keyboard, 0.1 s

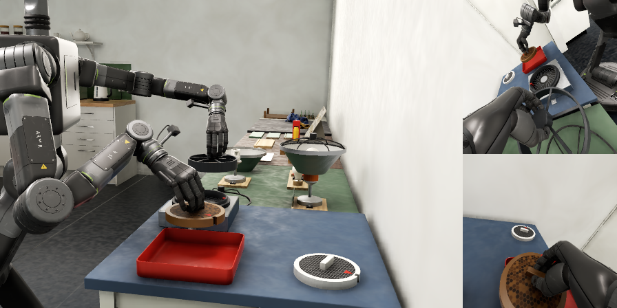R -82 328 1061, 37 92 11, 68 -19 -70, 10, tips 15 33 124, 21 57 126, 4 57 125, -12 56 122, -27 53 109. L -64 292 1554, 0 100 0, -1 0 100, 34, tips 15 -22 124, 22 -71 125, 4 -72 125, -13 -65 121, -28 -67 109. Base. Camera 461, 0 19 98, 100 -2 0

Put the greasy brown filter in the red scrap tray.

R> d1 f7 s16 e2 x10 L> x15
